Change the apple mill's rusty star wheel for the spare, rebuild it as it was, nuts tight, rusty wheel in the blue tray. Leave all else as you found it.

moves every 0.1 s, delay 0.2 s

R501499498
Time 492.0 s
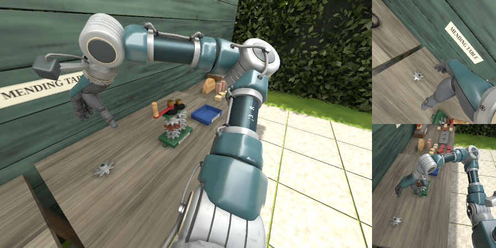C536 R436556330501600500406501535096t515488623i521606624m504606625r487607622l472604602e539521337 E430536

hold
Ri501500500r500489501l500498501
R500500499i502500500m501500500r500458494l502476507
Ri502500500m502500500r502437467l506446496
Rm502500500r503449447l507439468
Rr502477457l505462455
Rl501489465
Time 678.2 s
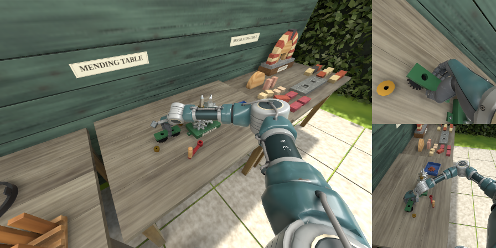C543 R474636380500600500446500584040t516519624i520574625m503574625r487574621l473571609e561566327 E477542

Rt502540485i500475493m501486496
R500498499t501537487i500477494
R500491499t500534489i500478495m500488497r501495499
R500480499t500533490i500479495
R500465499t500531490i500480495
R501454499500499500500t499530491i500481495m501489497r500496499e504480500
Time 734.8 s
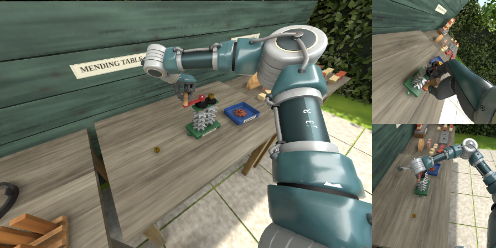C543 R499581380511599507566487574013t514531624i523558625m506560626r490543556l478542550e552524323 E477542

R498502498502500497500
R497501497502500497500e493498501
R498501497502500497500e493497500
R498501497502500497500
hold
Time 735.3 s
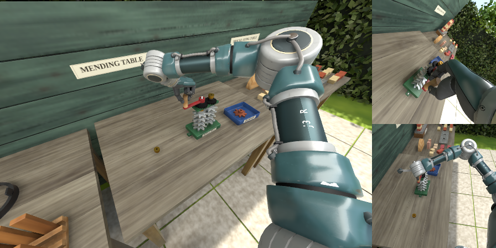C543 R499583380515598509566483574013t514531624i523558625m506560626r490543556l478542550e550523323 E477542

hold
hold
Rt500507499i500497499m500494498
Rt501500500i500499500m500499500
Rt500499500i500501500m500501500
Rt500499500i499502500m500502500
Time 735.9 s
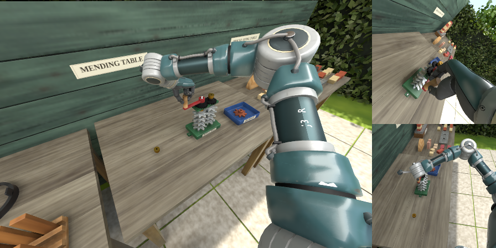C543 R499583380516598510565481573013t514531624i524558625m506561626r490543556l478542550e549523323 E477542

Rt500499499i500503499m500502499
R499497499t500498500i500503500m500503500
R500489499t500492500i500511500m500509500r500499504l500499503
R499478498500498500500t501484500i500516501m500514500
R498464497499494501500t501483500i500518500m500516499r500498507l501498506
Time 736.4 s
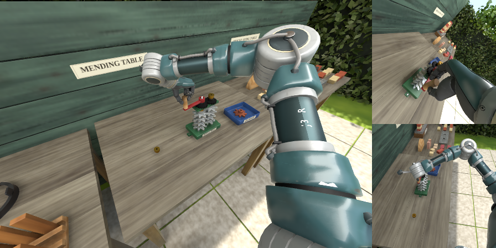C543 R498582380517598510565481573021t514527624i523562625m506564626r490543556l478542551e549523323 E477542

R496454496498491501500t500490500r500499504l500499503
R493456493499490500500t500497501m501506500r500500504l501498503e505482490
R488466490499490500500r500500502l501499503e501484492
R481483486499489500500t500501500r500500502e498491496
R476500483498489501500r500500502l500500502e496499500
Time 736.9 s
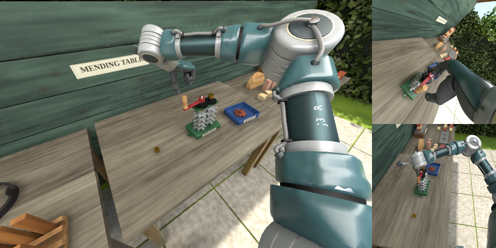C543 R496564379515598510556483581056t515511625i523581625m506582625r490541563l479539557e551515319 E477542

R474519481498486501500e497506503
R474531481497483501500r500499501e500511506
R477537482497481501500e503515508
R479537484497480501500e505516508
R482537486497480501500e506517507
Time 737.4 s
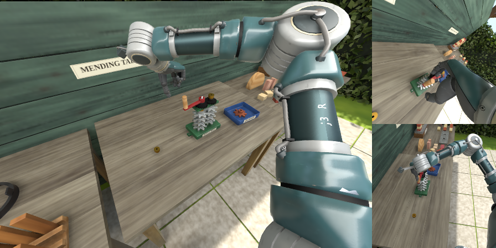C543 R484570371511599509534488593055t515512624i523582625m507582626r490540566l479539559e551518320 E477542

R483536487497481501500e506517507
R484536488497481501500e507518507
R485536489497480501500e506519507
R485538489497480502500e506520506
R485539489497481502500e505520506
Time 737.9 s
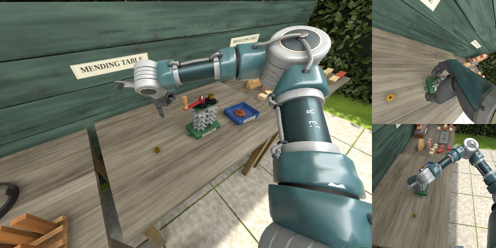C543 R475589364507600507500493600055t515512624i523582625m507582626r490540566l479539559e553526324 E477542

R485542489498481501500e502522507
R485546489498481501500e500525508
R484550488497481501500e498527508
R484552488497483501500e494529508
R486552490498485501500e493529507
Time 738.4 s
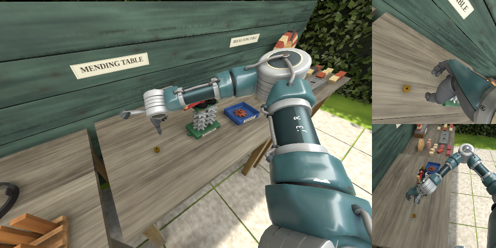C543 R467611359503600503466498594055t515512624i523582625m507582626r490540566l479539559e553538328 E477542

R488549491498487502500e492528506
R493539494499491501500
R496526496500494501500
R498513498
hold
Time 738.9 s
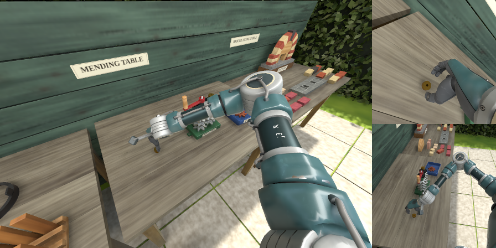C543 R462635355501600500446501584055t515512624i523582625m507582626r490540566l479539559e550550330 E477542

hold
hold
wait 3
R501508500t500506500i500494500m500494500
R503516501t500511500i500489500m500488500
R503516500t500512500i500488500m500488500
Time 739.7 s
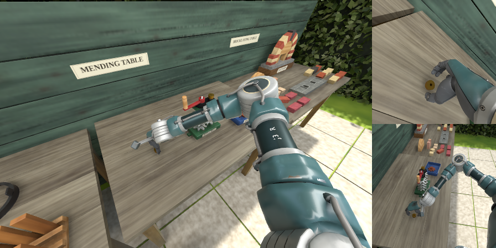C543 R462638355500600500445500583053t515513624i523580625m507581626r490540566l479539559e550551330 E477542

R501508500500500500500t500511500i500488500m500487500
R499503499t500510500i500495500m500494500
Rt500505500i500495500m500494500
Rt500501500i500499500m500498500
Rt501507498i500496499m499495498r500501499
